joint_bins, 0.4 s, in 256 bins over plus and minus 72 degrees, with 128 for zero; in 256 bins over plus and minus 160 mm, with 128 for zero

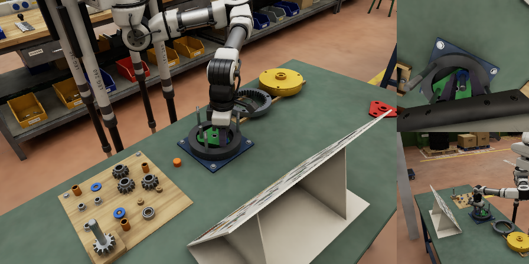R joints -58 97 95 117 86 82 82, 674 -5 48, 0 0 -100, 63 -78 0, 29. Torso joints 650. Base. Camera 1132 -438 591, -62 46 -63, 64 76 -8

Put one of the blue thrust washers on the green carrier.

128 129 127 128 127 129 128 101 128 128 128 128
